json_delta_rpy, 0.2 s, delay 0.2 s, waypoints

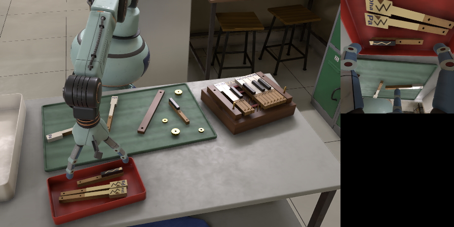R -39 -665 67, -4 15 -99, -99 11 6, 142, tips 0 -89 143, 78 45 142, -77 45 143. Base. Camera 192 -1398 818, -2 78 -63, 100 4 1

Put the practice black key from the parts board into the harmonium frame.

{"arm": {"position": {"x": 5.6, "y": 8.0, "z": 0.0}, "rotation": {"roll": -0.4, "pitch": -1.1, "yaw": 6.0}, "grip": 0.98, "thumb": {"thumb_x": 0.0, "thumb_y": 12.0, "thumb_z": 4.0}, "index": {"index_x": -10.0, "index_y": -6.0, "index_z": 4.0}, "middle": {"middle_x": 11.0, "middle_y": -7.0, "middle_z": 4.0}}, "base": {"forward": 0.0, "left": 0.2, "turn_left": 0.0}}
